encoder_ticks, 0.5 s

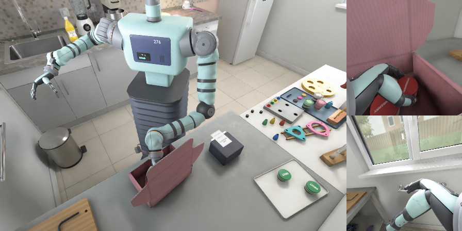R joints -49 50 37 125 77 -35 76, 291 -496 238, 63 53 -57, 61 -79 -6, 81, tips 13 -10 103, 18 89 104, 3 90 105. L joints 22 15 -43 86 1 -86 151, 511 113 28, 53 -31 -79, -51 -86 -1, 40, tips 13 -12 104, 18 -65 105, 4 -65 105. Torso joints 379. Base. Camera 797 287 775, -68 -17 -71, -24 97 0
1494,2621,2469,3471,2920,1653,2911,81,13,-10,103,18,89,104,3,90,105,2301,2215,1561,3025,2062,1073,3767,40,13,-12,104,18,-65,105,4,-65,105,379,0,0,2048

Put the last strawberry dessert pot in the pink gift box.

1494,2620,2469,3472,2919,1652,2912,81,13,-10,103,18,89,104,3,90,105,2299,2216,1559,3016,2057,1084,3769,47,13,-9,105,18,-68,105,4,-68,105,379,0,0,2048
